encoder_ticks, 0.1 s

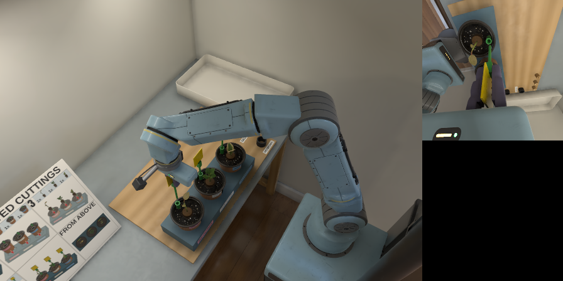R joints -28 19 2 89 -24 84 95, 487 241 1043, 2 2 -100, 100 1 2, 11. Torso joints 413. Base. Camera 114 556 1797, 37 -50 -78, -83 -55 -4
1733,2259,2072,3063,1769,3005,3124,11,413,0,0,2048

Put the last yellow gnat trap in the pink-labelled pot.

1732,2260,2072,3064,1770,3003,3127,0,413,0,0,2048
